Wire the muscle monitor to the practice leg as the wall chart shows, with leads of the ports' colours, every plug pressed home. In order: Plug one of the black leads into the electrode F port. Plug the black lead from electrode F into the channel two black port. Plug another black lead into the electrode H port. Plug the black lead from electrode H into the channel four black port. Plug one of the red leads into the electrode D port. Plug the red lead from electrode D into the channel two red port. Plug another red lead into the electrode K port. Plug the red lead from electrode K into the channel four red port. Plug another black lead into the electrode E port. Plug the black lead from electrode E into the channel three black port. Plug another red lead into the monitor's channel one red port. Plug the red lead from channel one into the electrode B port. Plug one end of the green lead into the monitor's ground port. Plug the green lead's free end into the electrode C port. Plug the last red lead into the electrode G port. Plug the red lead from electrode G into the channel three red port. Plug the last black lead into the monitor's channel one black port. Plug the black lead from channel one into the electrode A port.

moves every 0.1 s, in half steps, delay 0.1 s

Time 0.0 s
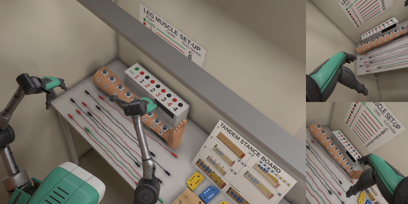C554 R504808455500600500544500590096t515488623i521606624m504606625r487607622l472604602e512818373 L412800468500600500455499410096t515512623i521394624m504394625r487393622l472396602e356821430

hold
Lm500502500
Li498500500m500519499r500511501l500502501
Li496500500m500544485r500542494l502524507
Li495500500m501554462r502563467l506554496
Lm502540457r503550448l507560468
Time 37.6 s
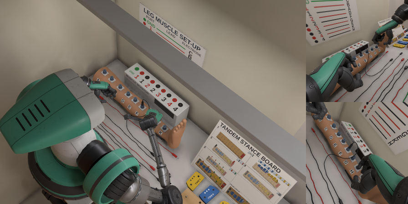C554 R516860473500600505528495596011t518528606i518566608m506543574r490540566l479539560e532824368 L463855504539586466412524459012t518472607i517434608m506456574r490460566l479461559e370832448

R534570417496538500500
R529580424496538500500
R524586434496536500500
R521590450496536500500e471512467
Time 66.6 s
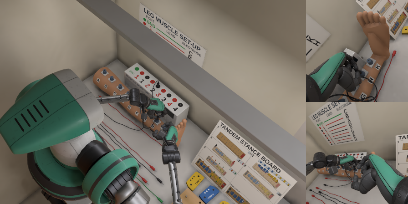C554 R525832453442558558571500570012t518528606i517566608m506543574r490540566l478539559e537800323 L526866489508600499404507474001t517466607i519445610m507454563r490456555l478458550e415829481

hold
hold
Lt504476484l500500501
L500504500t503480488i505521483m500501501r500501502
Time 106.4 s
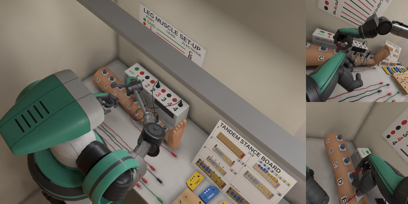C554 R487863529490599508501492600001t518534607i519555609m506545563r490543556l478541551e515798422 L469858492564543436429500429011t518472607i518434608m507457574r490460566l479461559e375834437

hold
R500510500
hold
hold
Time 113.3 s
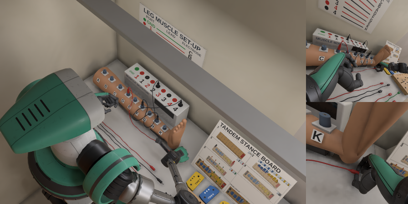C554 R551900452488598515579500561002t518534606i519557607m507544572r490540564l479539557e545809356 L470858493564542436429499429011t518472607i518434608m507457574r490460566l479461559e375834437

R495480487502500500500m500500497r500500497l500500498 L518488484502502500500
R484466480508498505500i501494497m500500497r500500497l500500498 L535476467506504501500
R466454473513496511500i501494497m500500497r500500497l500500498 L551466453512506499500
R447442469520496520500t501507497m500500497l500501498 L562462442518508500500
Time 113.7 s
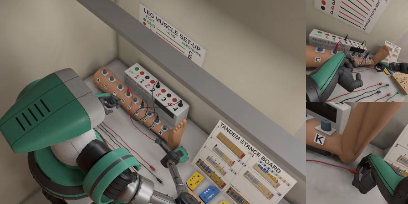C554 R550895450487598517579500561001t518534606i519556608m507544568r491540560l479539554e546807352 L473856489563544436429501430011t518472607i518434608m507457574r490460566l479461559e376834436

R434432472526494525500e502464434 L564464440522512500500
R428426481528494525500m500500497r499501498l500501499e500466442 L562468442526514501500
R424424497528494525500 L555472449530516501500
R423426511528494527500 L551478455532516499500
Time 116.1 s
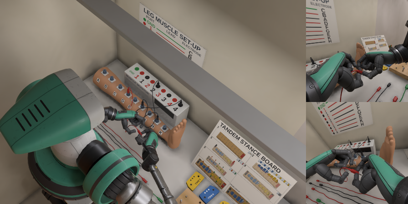C554 R504856459442557558571499571000t518535606i518556608m507545563r490543556l478541551e541807336 L502852460556570456419538456012t518472607i518434608m507457574r490460566l479461559e380836437

L511512491i501505500
Li501505500
L502502498i500505500
Lt500498500i500505500
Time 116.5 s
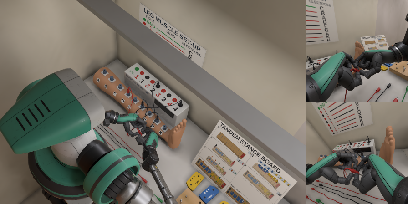C554 R505856459442557558571499571000t518535606i518556608m507545563r490543556l478541551e541807336 L504854458557569456419539455004t518467607i519440608m507457574r490460566l479461559e381837435

Rt500506497i501493496 Lt500497500i500505500
Rt500502499i500497499 Lt500499499i501503498
R498496500t500499500i500501500 L500498500t500495497i501506496m500500498r500500498l500500499
Lt501491495i502509494m500500497r500500497l501500497
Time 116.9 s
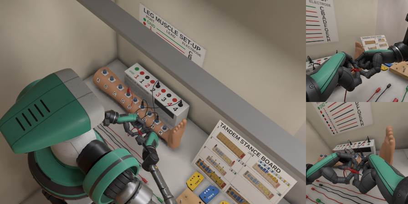C554 R505856459442557558571499571001t517535606i518556609m507545563r490543556l478541551e541807336 L504854458557569456419539455001t518466607i518443609m507457574r490460566l479461559e381837435

R500496498t501498500i500502500 Lt501492496i502508496m500500497r500500497
R509492491t501497501i500503500 Lt501495498i501505498m500500497r500500497l501499497
R518484484t500493500i499507499m500500502r500499501l500499501 Lt500496498m500500497r500500497
R524480478t500492501i499507499m500499506r500498504l500499504 Lm500500497r500500497l500500498
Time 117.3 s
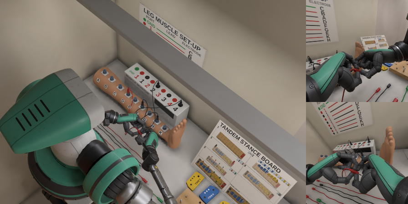C554 R505855458442557558571499571004t518533606i518559609m507545563r490543556l478541551e541806335 L504854458557569456419539455001t518466606i520444608m507456570r490460563l479461556e381837435

R522480478t499497500m500498507l500499503 Lm500500497r500500497l500500498
R513486487m500499507r500497504l501499506 Lm500500497
R504494496m500500505r500499505
Rm500501504l501499504 Lm500499498r500499499l500499499
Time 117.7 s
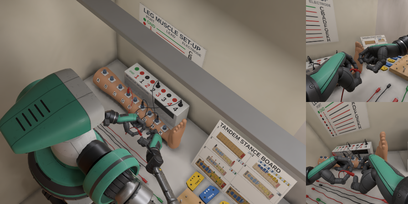C554 R509852454442557558571499571012t517527607i517565608m507543570r490540561l478540555e543801331 L504854458557569456419539455001t517466606i519444608m507456566r490460559l479460553e381837435

Rr500501503
Rr500500502
Lr499499499
hold
L500498502t501494498i501506497r500499499
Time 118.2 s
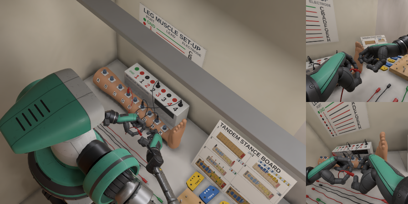C554 R509852455442557558571499571012t517528607i517566608m507544574r490540566l479539559e543801331 L504854458557569456419539455002t517466606i519444608m507455565r490459558l479459553e381837435

L493498513500496504500t501491496i502509495
L481496528501490508500t501490495i502511494m500500499r500499499l500499499
L467492551503484514500t501489495
L457488574504478518500r499499499e481494512
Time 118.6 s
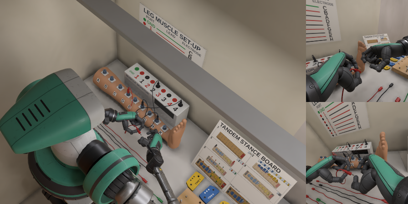C554 R509852455442557558571499571012t517528607i517566608m507544574r490540566l479539559e543801331 L502853462557571459420536452001t517466606i520444608m507455564r490458557l478459552e380837435

L455486590504472522500t501488494i501512493m500500499r500499499e490498519
L460488599506470525500t502486492i502514491e508504517
L474490604506470525500t502484491i502516490e534514517
L488490607506470525500t503481489i502517488e547518537
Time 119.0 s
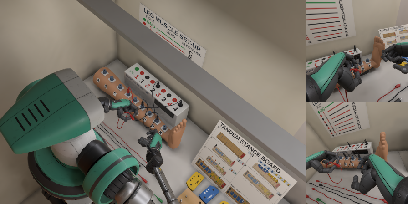C554 R509852455442557558571499571012t517528607i517566608m507544574r490540566l479539559e543801331 L493852481551581472426526438001t517466607i520445609m507455563r490457556l478458551e379836437

L501492609505470527500t504479487i504519486l500500499e548514565
L511494610505470527500t504477485i505521484e557512576
L522496609506470525500
R500500500 L530498607506470525500
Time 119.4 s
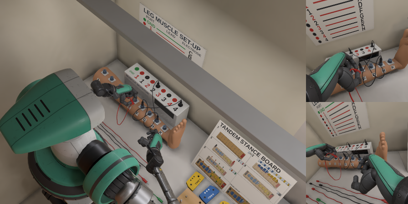C554 R509852455442557558571499571012t517528607i517566608m507544574r490540566l479539559e543801331 L494851503541590484436515425001t517466607i519445609m507455563r490457556l478458551e389839448

L540498602508472525500
L549500599507472527500e584480587
L557502596507470527500e586470585
L561506596508470525500e595462578
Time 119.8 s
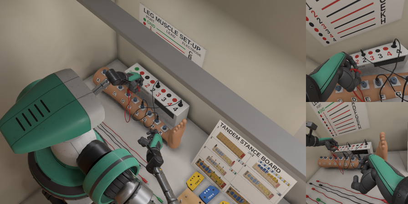C554 R509851454442557558571499571012t517528607i517566608m507544574r490540566l479539559e543801331 L501851525526596494450508414000t517465607i519445609m507455563r490457556l478458551e406838463

L568510591506470525500e595450574
L568516583506472525500e589436575
L560520568506476521500e579436560
L548526549505482515500e562446540
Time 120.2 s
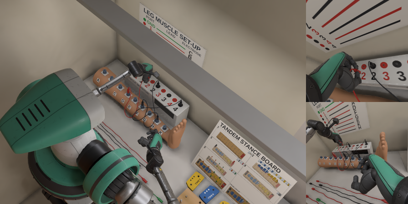C554 R509851455442557558571499571012t517528607i517566608m507544574r490540566l479539559e543801331 L514854543509600501468504405000t517465606i519445609m507455563r490457556l478458551e425828479

L528522527503490508500e536466526
L511516511504496504500e513482515
L502510502
Lt503482490i504518488m500499499r500500499
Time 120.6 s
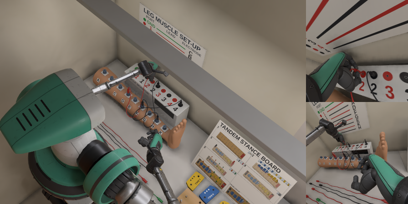C554 R509852455442557558571499571012t517528607i517566608m507544574r490540566l479539559e543801331 L519858548503600504474505403000t517465606i519445609m507455563r490457556l478458551e434820485

Lt502486493i503514491m500499498r499499498l500499499
Lt502489494i502511493
Lr499500500
Lt502488494i502512493m500500501r500501501l501501501
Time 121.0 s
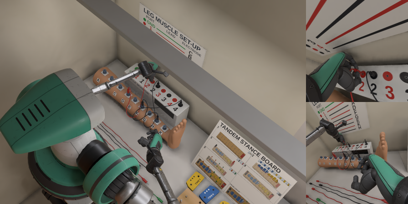C554 R509852455442557558571499571012t517528607i517566608m507544574r490540566l479539559e543801331 L519858549503600504474505404001t517465606i521445609m507454562r489456555l478457550e434820485

L500508496502500496500
L503514494505500494500t502487494i500512492
L500514496i503513492
L500510500502500498500
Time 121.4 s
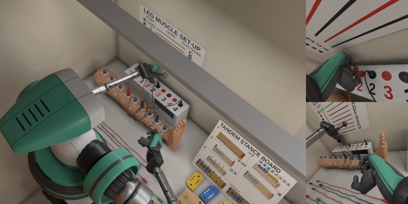C554 R509852455442557558571499571012t517528607i517566608m507544574r490540566l479539559e543801331 L519860548506600506474507404001t517465607i519445609m507454563r490457556l478458551e433821484

L500508504
L498506504
L498506502
L500510498
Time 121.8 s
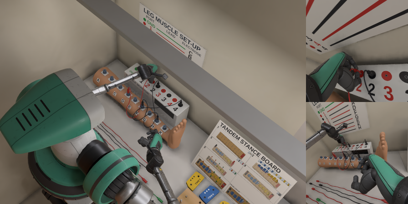C554 R509852455442557558571499571012t517528607i517566608m507544574r490540566l479539559e543801331 L519862548506600507474508404001t516466607i518445609m507454563r490457556l478458551e432822484

L500512498
L500514500t503484492i503515490m500501500
L500514500t503482490i504517488
Lt504480488i505519486
